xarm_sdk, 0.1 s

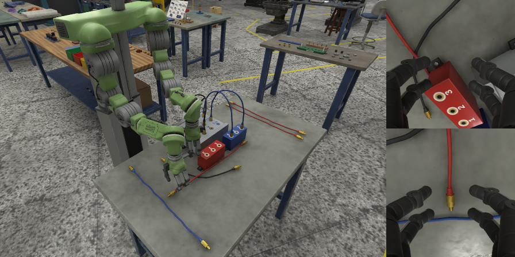R 521 -308 70, 0 -1 -100, 94 -33 1, 50, tips 19 -33 146, 18 33 146, -18 33 147, -18 -33 147. L 500 -131 109, 1 1 -100, -67 74 0, 54, tips 18 35 147, 18 -35 147, -18 -36 147, -18 35 147. Base. Camera 916 -825 852, -41 68 -60, 86 51 -1
right.set_servo_cartesian([520.8, -308.0, 69.9, 179.7, 0.6, 70.6])
right.set_gripper_position(334)
right.move_thumb(18.6, -32.6, 146.5)
right.move_index(18.4, 33.0, 146.3)
right.move_middle(-18.4, 32.8, 146.5)
right.move_ring(-18.4, -32.7, 146.6)
left.set_servo_cartesian([500.3, -131.0, 108.9, 180.0, 0.9, -137.7])
left.set_gripper_position(366)
left.move_thumb(18.5, 35.3, 146.8)
left.move_index(18.4, -35.0, 146.6)
left.move_middle(-18.4, -35.6, 146.9)
left.move_ring(-18.4, 35.2, 146.5)
base.move(0.0, 0.0, 0.0)

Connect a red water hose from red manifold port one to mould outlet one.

right.set_servo_cartesian([519.2, -308.3, 41.8, 179.7, 0.6, 72.1])
right.set_gripper_position(186)
right.move_thumb(18.6, -20.6, 146.5)
right.move_index(18.4, 21.0, 146.3)
right.move_middle(-18.4, 20.8, 146.5)
right.move_ring(-18.4, -20.7, 146.6)
left.set_servo_cartesian([500.6, -131.1, 108.9, 180.0, 1.0, -137.7])
left.set_gripper_position(364)
left.move_thumb(18.5, 35.4, 146.9)
left.move_index(18.4, -34.7, 146.5)
left.move_middle(-18.4, -35.7, 147.0)
left.move_ring(-18.4, 35.5, 146.4)
base.move(0.1, -0.1, 0.0)
